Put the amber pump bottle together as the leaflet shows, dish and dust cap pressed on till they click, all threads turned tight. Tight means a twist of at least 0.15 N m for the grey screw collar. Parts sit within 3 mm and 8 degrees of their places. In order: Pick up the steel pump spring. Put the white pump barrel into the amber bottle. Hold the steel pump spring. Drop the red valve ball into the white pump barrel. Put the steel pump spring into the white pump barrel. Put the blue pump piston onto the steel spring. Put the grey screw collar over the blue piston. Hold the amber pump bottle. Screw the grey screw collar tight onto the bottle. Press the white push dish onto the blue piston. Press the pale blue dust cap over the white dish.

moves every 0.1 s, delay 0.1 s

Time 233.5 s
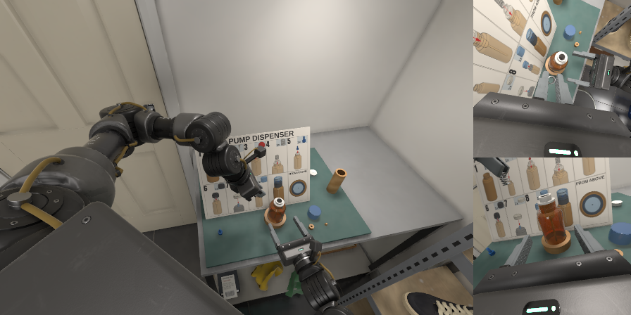C546 R538663333471513595596500529084e598634224 L521637344552584518533500406015e430582357 E533546

L516508496
L507503498
hold
hold
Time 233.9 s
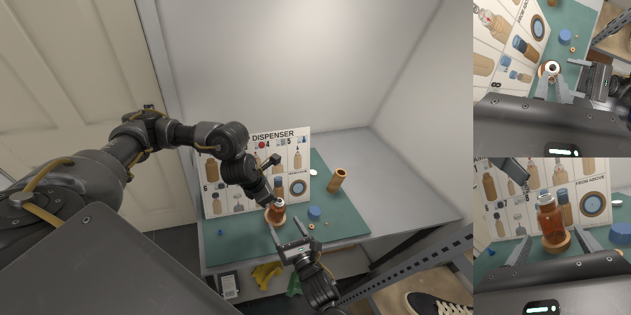C546 R538663333472513595596500529084e598634224 L530641342552584518533500406015e439586357 E533546

L504500501
L509501503
L515502505500499500500
L519503506
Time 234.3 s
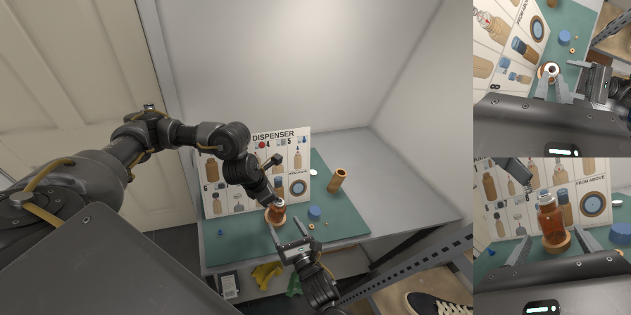C546 R539663333472513595596500529084e599634224 L532642343552584518533500406015e441586357 E533546

L514504504
L506504501
L500503500
R499500500501500500500
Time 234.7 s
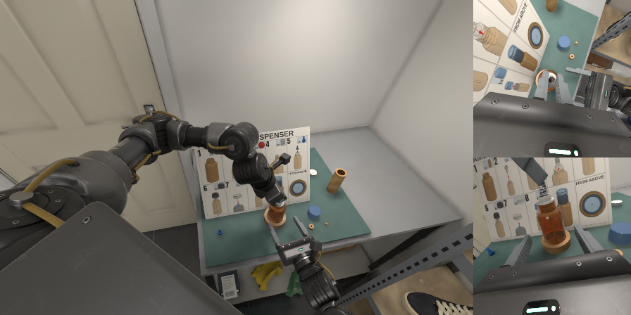C546 R538663333472513595596500529084e598634224 L537643344551584518534500406015e445587357 E533546

R500500500
hold
hold
L501501500
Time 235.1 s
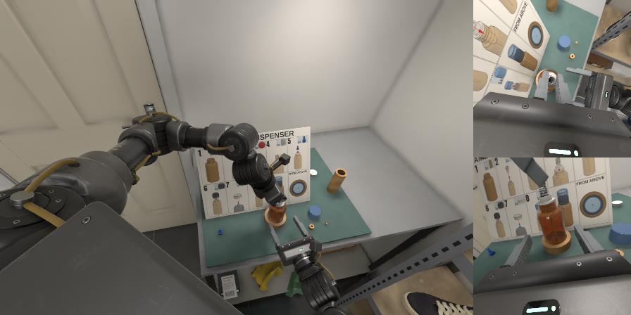C546 R539663333472512595596500529084e598634224 L537643344552584518534500406015e445588356 E533546

hold
L500503500
L500505500
L500506500
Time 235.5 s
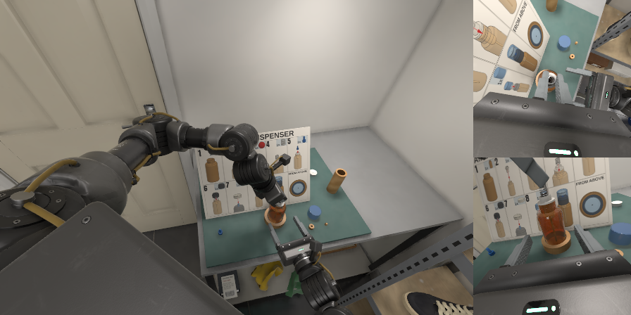C546 R539663333472512595596500529084e598634224 L537644344552584518534500406015e445588356 E533546

L500505499500501500515
hold
hold
hold
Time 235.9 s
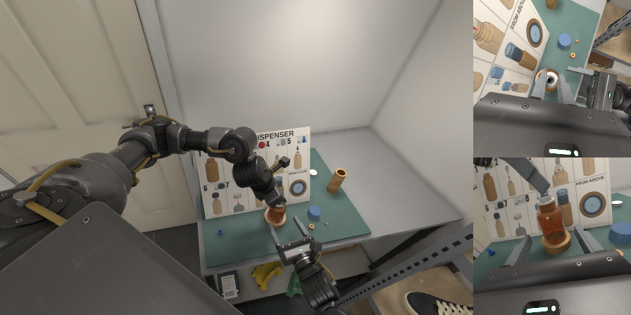C546 R539663333472512595596500529084e598634224 L537646344552584518533500406028e444590356 E533546

hold
hold
L484501495501498499500
L468503490502496497500
L456509487502494496500
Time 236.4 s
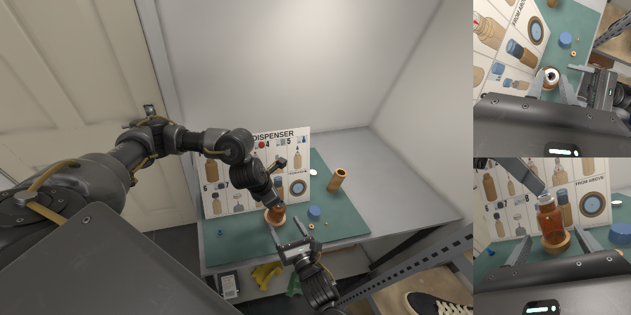C546 R538663333472512595596500529084e598634223 L533646343552583520535500406030e442590355 E533546

L453515486502493495503
L452519485502493495500
L452520485502493495500
L455518486502493495500
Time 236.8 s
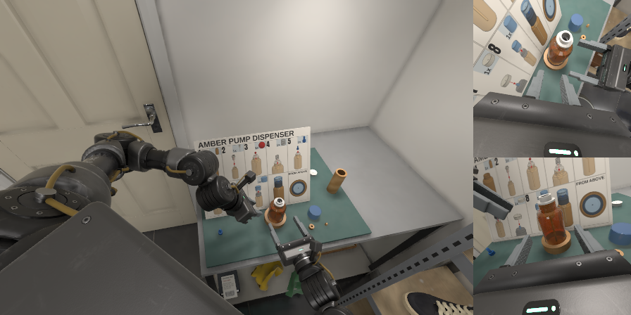C546 R539663333471512595596500529084e598634223 L514653337555579527543500410033e419596347 E533546

L456517487502493496500
L457516488503494496500
L458516489503494495500
L460517490503493495500
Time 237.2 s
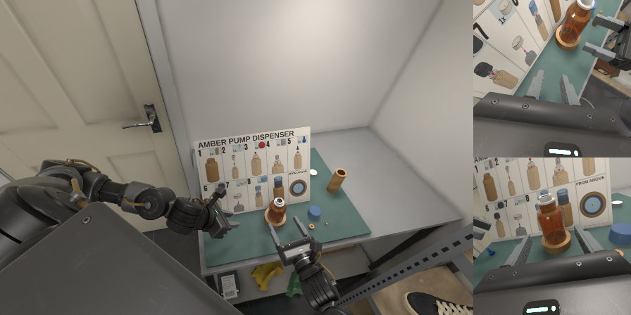C546 R539663333471512595596500529084e598634224 L496660331557575534552500414033e393602327 E533546

L464518492503494496500
L474519496503495497500
L490517501
L502513503
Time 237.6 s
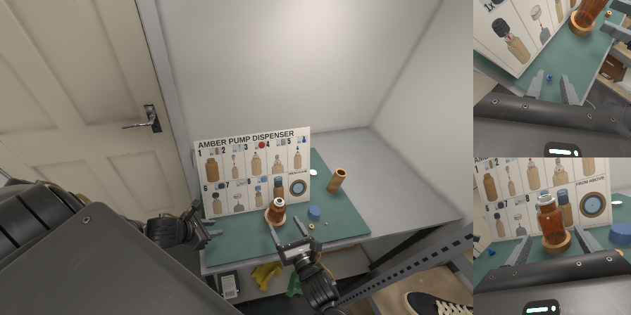C546 R539663334471512595596500529084e599634224 L483667328558571541558500418033e380602311 E533546

hold
hold
hold
hold
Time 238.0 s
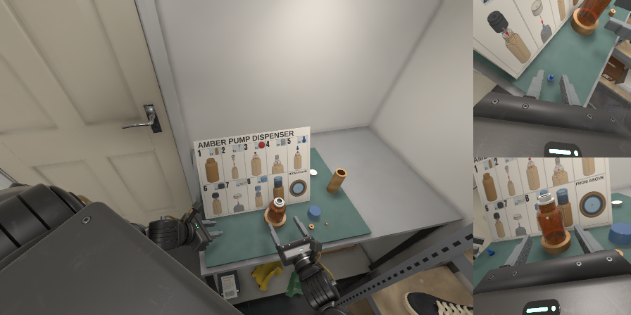C546 R539663333472512595596500529084e598634223 L484670329558571541558500419033e380604310 E533546

hold
L504503502
L507507503
L508510504e508508504
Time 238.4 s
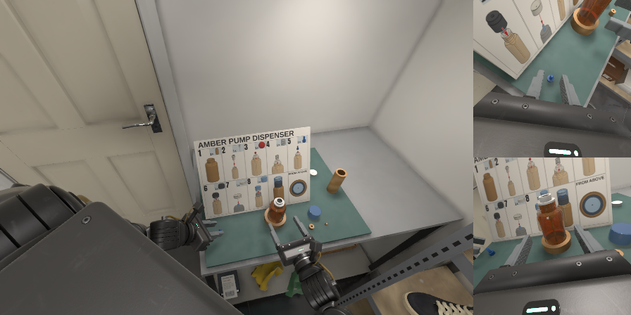C546 R539663333472512595596500529084e598634224 L485671330558571541558500419033e381605310 E533546

L507511504
L505509503
L502507501
hold
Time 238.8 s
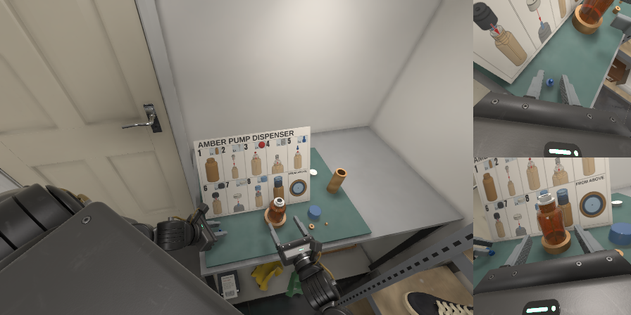C546 R539663333472512595596500529084e598634223 L487674331558571541558500419033e384608311 E533546

hold
hold
L500500500500500500467
hold
hold
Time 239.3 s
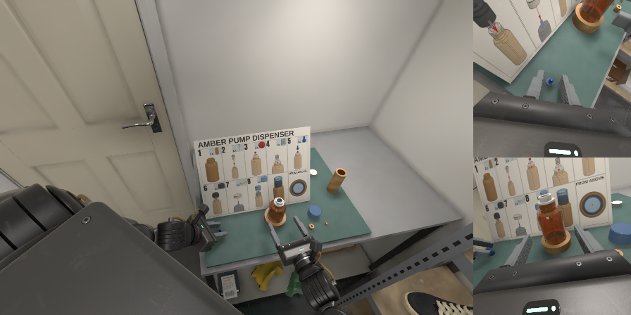C546 R539663333472512595596500529084e598634224 L487675331558571541558500419027e384608310 E533546

hold
hold
hold
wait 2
L501486501
